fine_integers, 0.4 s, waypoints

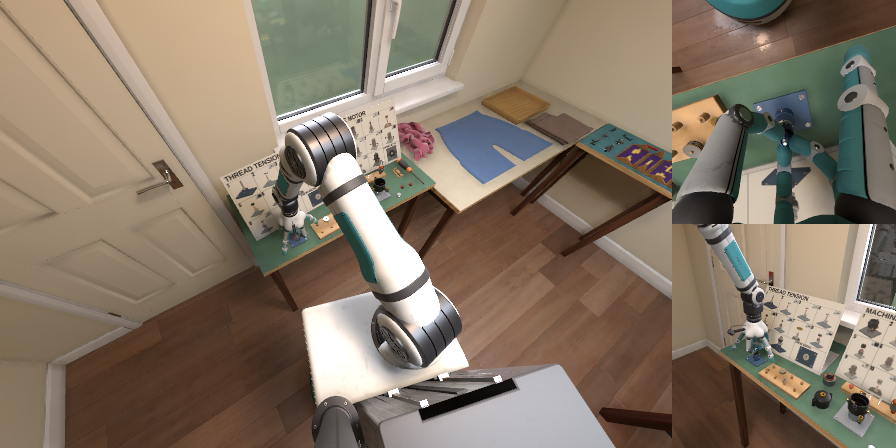R 553 207 53, 0 0 -100, 79 61 0, 11, tips 0 -13 133, 97 -32 142, 8 11 133, -8 12 133, -93 -30 143. Camera 11 171 906, 53 -14 -84, -24 -97 0
55274,20726,5268,-13892,-28144,-25,1110,0,-1253,13306,9731,-3187,14168,816,1118,13297,-819,1169,13304,-9303,-3039,14300

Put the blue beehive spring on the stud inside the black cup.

55247,20596,6811,-13583,-28287,-1,1909,0,-1640,13290,10204,-3391,13800,994,1401,13288,-997,1402,13293,-9905,-3238,13944
